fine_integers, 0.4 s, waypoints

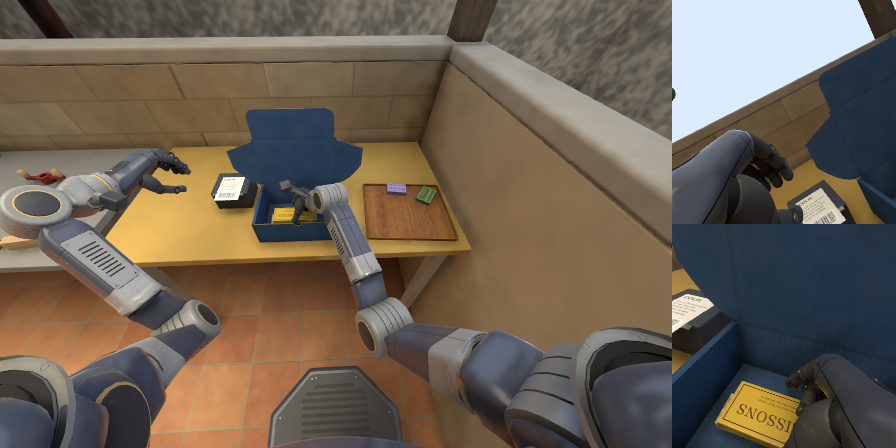R 610 115 39, 0 51 -86, 100 1 0, 62, tips 15 -7 124, 15 97 126, 6 43 73, -10 40 64, -22 40 57. L 554 352 232, 52 -31 -80, -81 11 -57, 27, tips 15 -26 125, 21 -67 126, 4 -68 125, -12 -68 122, -28 -70 109. Base. Head -2 50. Camera 110 -2 582, 63 -3 -77, -4 -100 0
61020,11514,3851,-19080,-19238,-5286,6247,1491,-722,12447,1472,9729,12616,622,4322,7274,-1006,4050,6370,-2180,3996,5682,55428,35219,23213,-17478,21705,-8837,2664,1486,-2574,12480,2097,-6724,12587,409,-6753,12519,-1247,-6769,12166,-2759,-7015,10939,0,0,0,-428,8794

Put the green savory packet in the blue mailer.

61002,11451,4586,-19082,-19238,-5282,6265,1494,-765,12477,1470,10128,12473,623,4336,7337,-1005,4045,6520,-2089,3909,5942,55425,35224,23215,-17477,21707,-8826,2657,1501,-2575,12484,2094,-6718,12588,411,-6789,12543,-1249,-6762,12169,-2748,-7085,10942,0,1,-1,-449,8793
